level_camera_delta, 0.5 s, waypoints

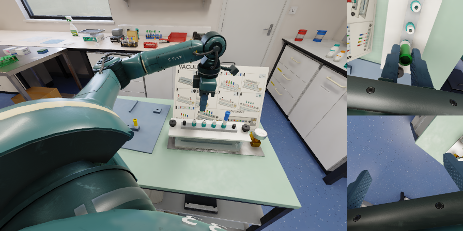R 356 71 71, 0 100 0, -68 0 74, 110. L 108 316 434, -1 100 0, -10 0 -99, 17. Base. Head 47 40. Camera 513, 0 64 77, 100 0 0

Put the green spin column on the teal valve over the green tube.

R500500500500500500500 L555500488501499499483 B500500500 E499500
